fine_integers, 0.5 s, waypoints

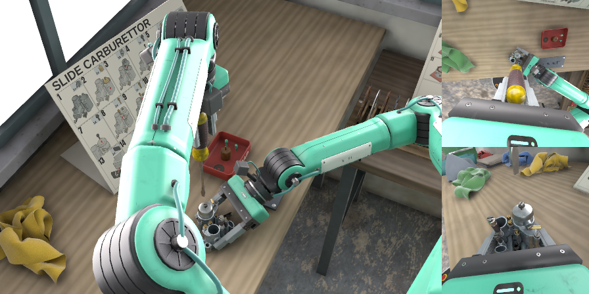R 558 -61 20, 34 81 -47, 92 -39 0, 75. L 573 -66 318, -9 2 -100, -10 -100 -1, 31. Base. Camera 139 433 1053, 40 -51 -76, -79 -61 -1
55847,-6142,1967,-19096,-12677,-11478,7543,57295,-6620,31828,-31209,1529,1403,3073,0,0,0

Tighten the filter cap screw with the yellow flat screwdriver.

55877,-6146,1885,-19143,-12728,-11508,6518,57297,-6941,29190,-30705,5182,1385,0,-6,17,1
